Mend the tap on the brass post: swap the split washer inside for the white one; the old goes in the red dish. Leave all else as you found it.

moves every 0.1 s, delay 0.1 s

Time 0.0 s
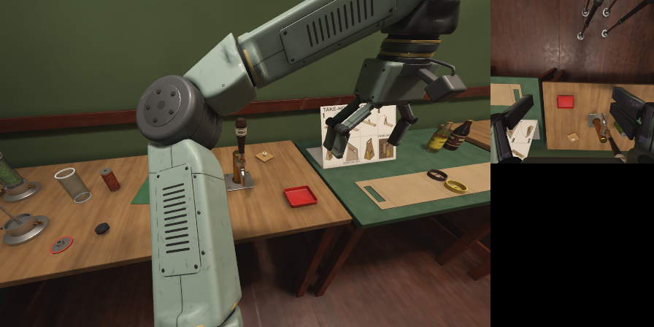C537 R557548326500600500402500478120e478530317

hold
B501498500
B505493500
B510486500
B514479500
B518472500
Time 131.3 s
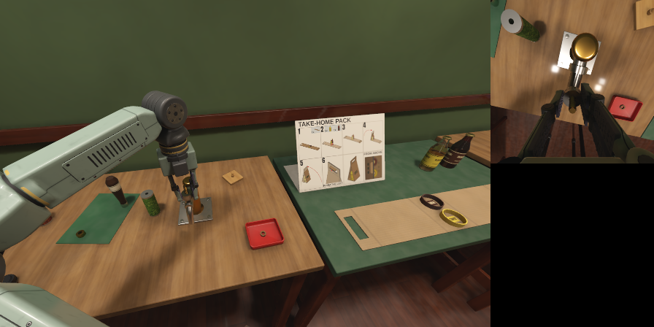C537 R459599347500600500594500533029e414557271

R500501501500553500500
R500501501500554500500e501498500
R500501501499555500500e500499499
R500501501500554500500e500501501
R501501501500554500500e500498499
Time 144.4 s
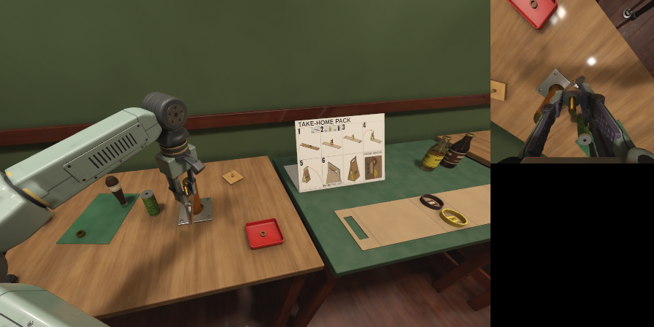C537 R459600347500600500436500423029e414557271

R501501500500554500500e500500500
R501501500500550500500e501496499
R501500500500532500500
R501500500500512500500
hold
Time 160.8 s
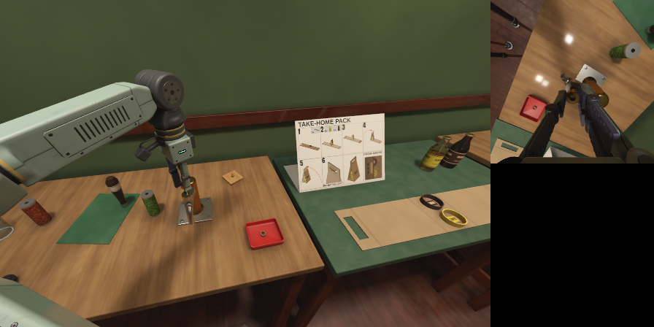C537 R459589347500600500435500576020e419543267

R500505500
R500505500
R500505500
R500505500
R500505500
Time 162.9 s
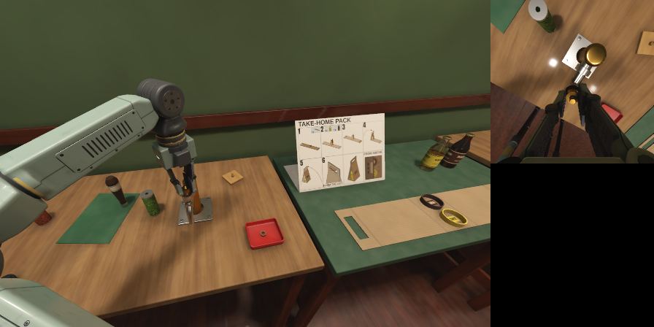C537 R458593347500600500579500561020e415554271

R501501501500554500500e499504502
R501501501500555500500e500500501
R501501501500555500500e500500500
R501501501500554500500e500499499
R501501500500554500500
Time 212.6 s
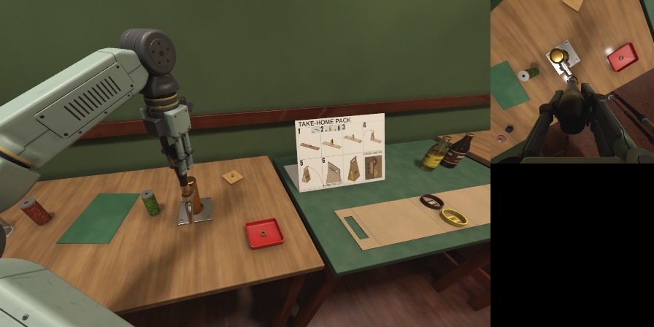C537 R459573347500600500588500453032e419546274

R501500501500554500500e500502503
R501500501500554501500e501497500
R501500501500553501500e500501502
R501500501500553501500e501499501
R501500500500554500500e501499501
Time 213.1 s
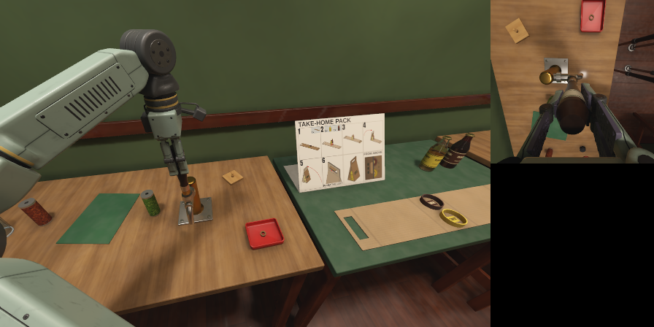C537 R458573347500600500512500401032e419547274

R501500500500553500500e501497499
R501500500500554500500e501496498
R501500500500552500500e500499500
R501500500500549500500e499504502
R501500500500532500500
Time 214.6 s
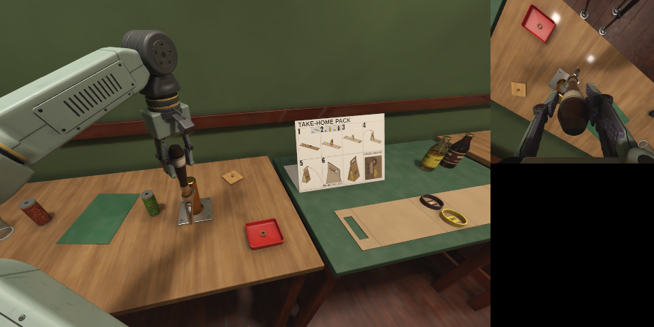C537 R459573347500600500440500420046e420542271

R500500500500446500500e501498499
R500500500500447500500e501499499
R500499500500447500500e500501500
R500499500500447501500e500500500
R500500500500447501500e500500500
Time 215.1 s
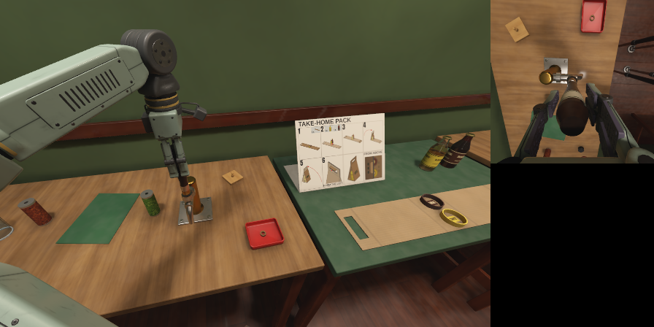C537 R459573347500600500533500406046e422538269

R500501500500446500500e499501500
R500500500500446500500e500499499
R500500500500446500500e500500500
R500500500500447500500e501499499
R500500500500447500500e500500500
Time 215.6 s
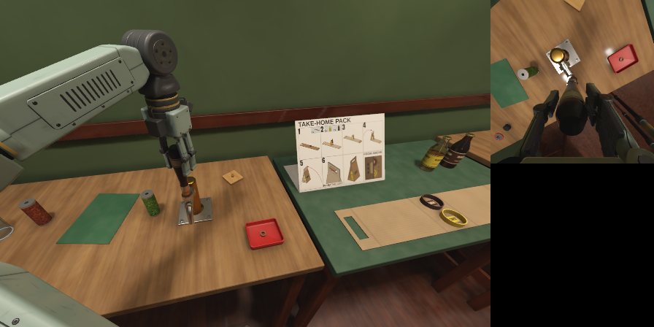C537 R459573347500600500596500474046e422538269

R500500500500447500500e499501500
R500500500500447500500e500499499
R500500500500446500500e500501500
R500500500500447501500e501499500
R500500500500448500500e500500500
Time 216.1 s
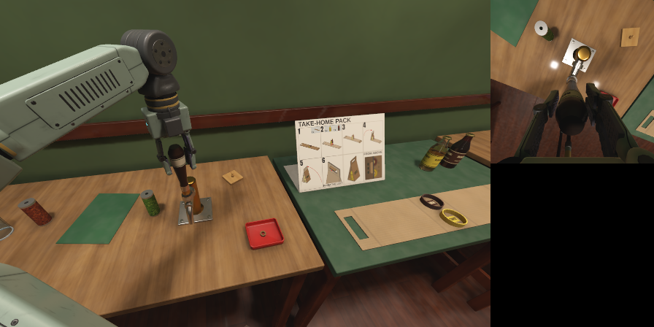C537 R459573347500600500576500565046e422538269

R500500500500447500500e499501501
R500500500500446500500e500499499
R500500500500447500500e500500500
R500500500500446500500e502495497
R500500500500447500500e505490495
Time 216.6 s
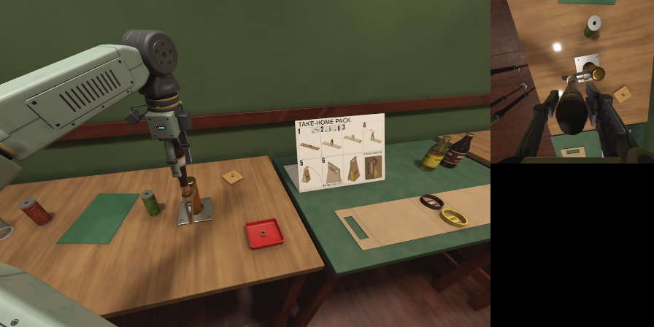C537 R459573347500600500489500599046e422538269

R500500500500450500460e503494497
R500500500500469500460
R500500500500492500460
R500500500500521500460
R500500500500544500500e491521511
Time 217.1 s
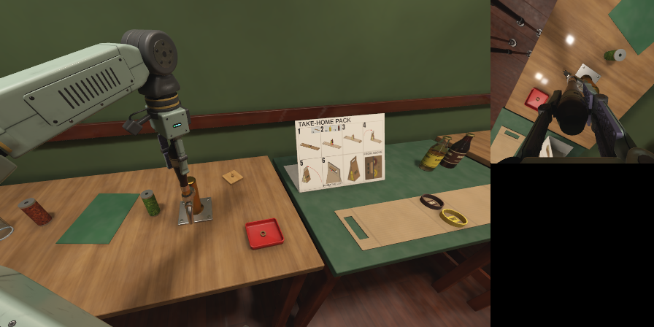C537 R459573347500600500431500572034e423535268

R500500500500553500500
R500499500500555500500
R500499500500556500500e495515509
R500499500500556499500e497510506
R500499500500555499500e499503502
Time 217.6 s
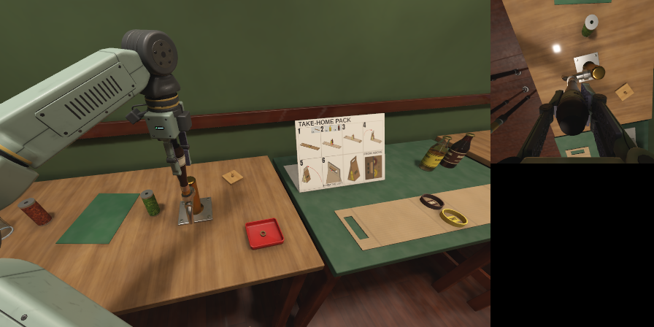C537 R459573347499600500515500599032e419546273

R500499500500555500500e500502502
R500499500500555500500e501499500
R500499501499556500500e501499501
R500499501499555500500e501498501
R500499501499557500500e501498500
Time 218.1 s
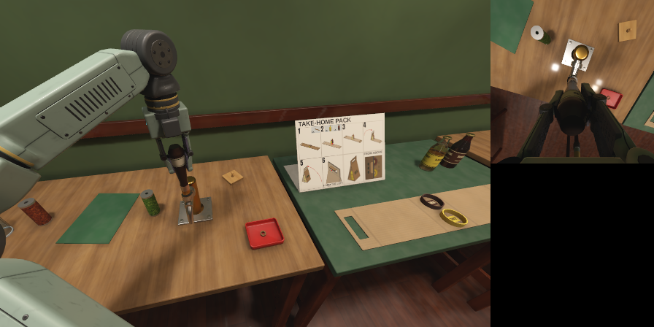C537 R459573347500600500592500540032e419547274

R500499501499556500500e500501501
R500499501500555500500e501498500
R501499501500555500500e501498501
R501499501500556500500e501498501
R501499501500556500500e500502503
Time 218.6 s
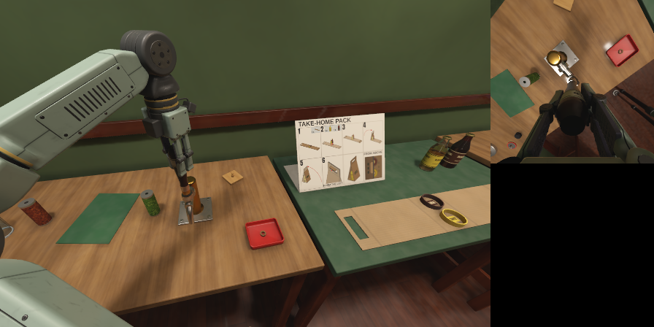C537 R459573347500600500581500442032e419546274

R501499501500555500500e500501501
R501499501500555500500e501498501
R501499500500556500500e500501501
R501499500500549500500e501499500
R501499500500542500500e501497499
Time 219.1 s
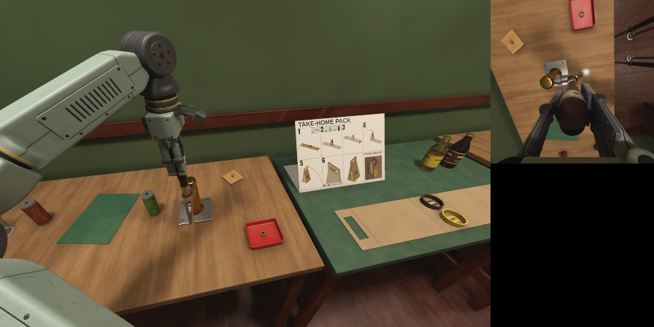C537 R459573347500600500494500400032e419547274

R501499500500533500500
R501499500500528500500e500499499
R501499500500522500500e502494497
R501499500500518500500
R501499500500516500500
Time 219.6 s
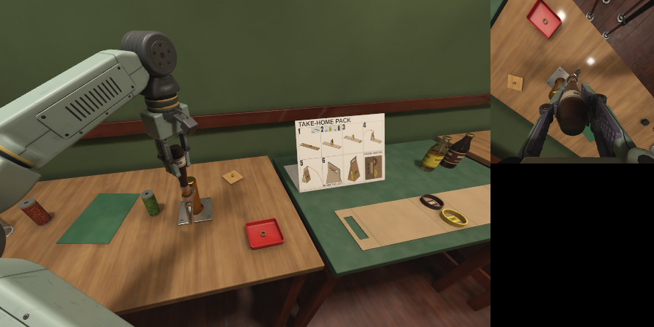C537 R459573347500600500440500420032e419546273

R500499500500513500500
R500499501500509500500
hold
hold
R500499500500501500513
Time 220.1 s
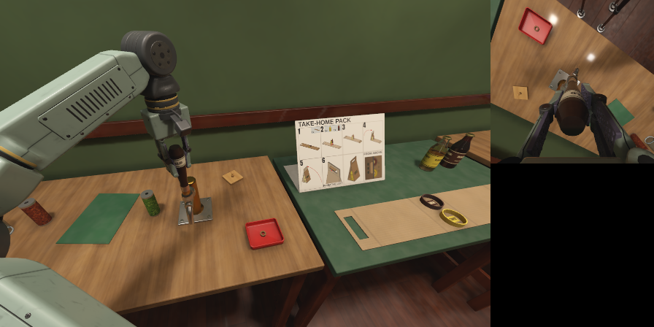C537 R459573347500600500427500431032e419548274

hold
R500499500
hold
R501500499500500501540
R503500497500500501540
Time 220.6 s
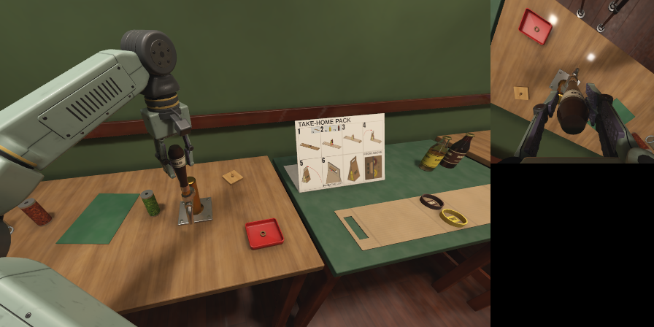C537 R459573347501600500427500432046e419547275

R506499493500500500540e500496495
R510498489500500499540
R514497485500500500540
R518497481500500500540
R520496479500500500538
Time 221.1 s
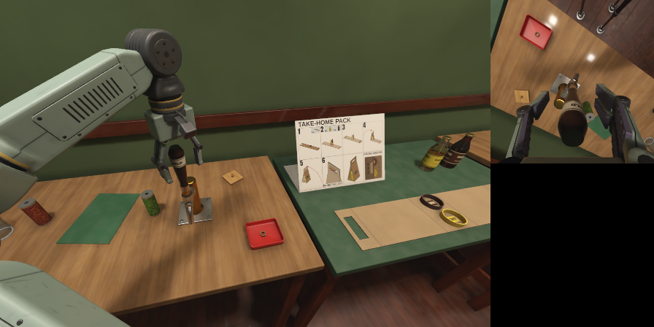C537 R463572343500600500427500432082e419546272

R522495477
R522495477
R520496479
R515497483
R511498488
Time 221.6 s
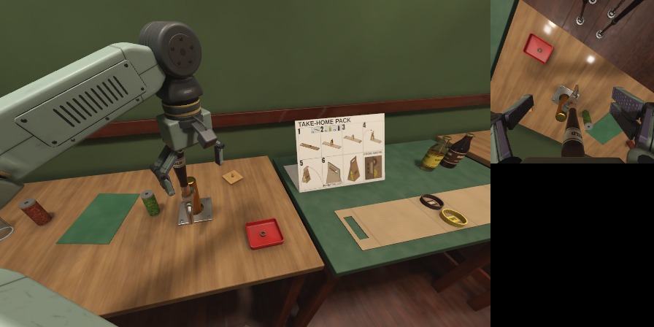C537 R474570331499600501427500432120e419543268

R508498491
R505499495
Re501497498
hold
hold
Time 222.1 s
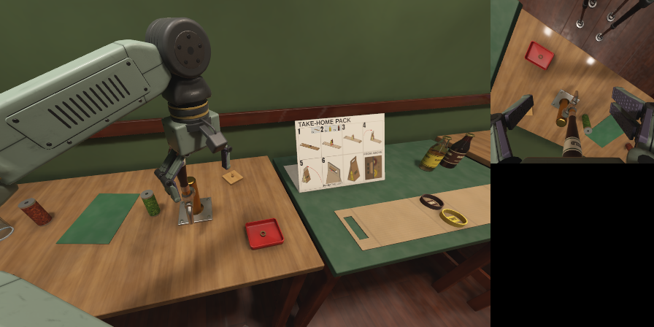C537 R478569327500600500427500432120e419542267

hold
hold
hold
hold
hold
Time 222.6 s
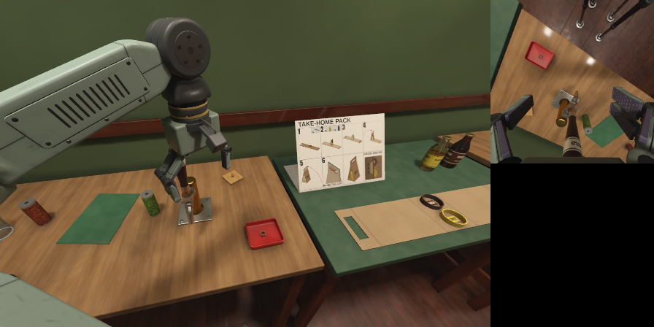C537 R478570327500600500427500432120e419541267

hold
hold
hold
hold
hold
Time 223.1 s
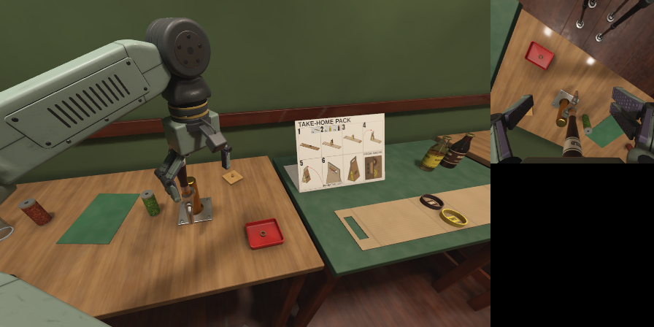C537 R478570327500600500427500432120e419541267

done
